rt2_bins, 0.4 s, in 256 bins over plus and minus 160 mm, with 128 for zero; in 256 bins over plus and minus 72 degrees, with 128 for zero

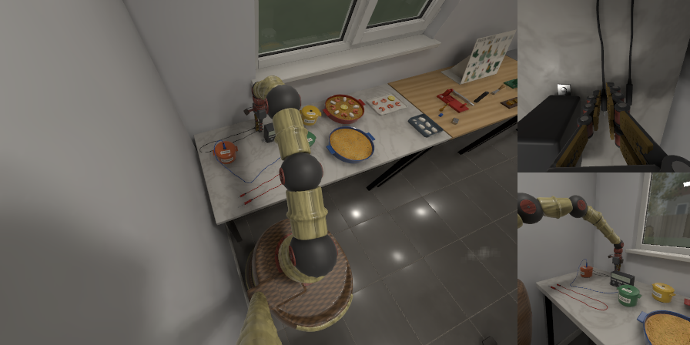R 795 -163 37, 0 0 -100, 100 5 0, 9. Camera 45 163 887, 46 -20 -87, -39 -92 0

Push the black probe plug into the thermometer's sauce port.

0 127 128 151 128 128 128 254
